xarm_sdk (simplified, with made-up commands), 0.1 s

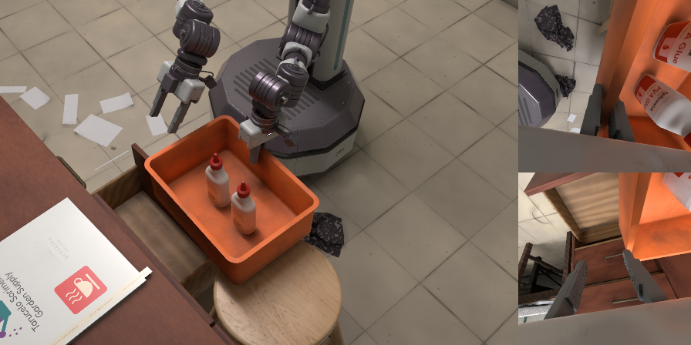R 608 145 601, 56 0 -83, 0 100 0, 60. L 475 335 520, 15 1 -99, 99 -6 14, 12. Camera 1093 950 1636, -43 -42 -80, -73 68 4
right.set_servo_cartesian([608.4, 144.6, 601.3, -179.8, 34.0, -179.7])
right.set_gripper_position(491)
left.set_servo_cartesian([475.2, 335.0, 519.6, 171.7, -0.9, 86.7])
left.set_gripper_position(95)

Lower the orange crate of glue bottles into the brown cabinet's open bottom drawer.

right.set_servo_cartesian([608.1, 144.8, 601.5, -179.8, 34.0, -179.7])
left.set_servo_cartesian([466.2, 298.3, 521.6, 171.2, 0.1, 88.7])
left.set_gripper_position(0)
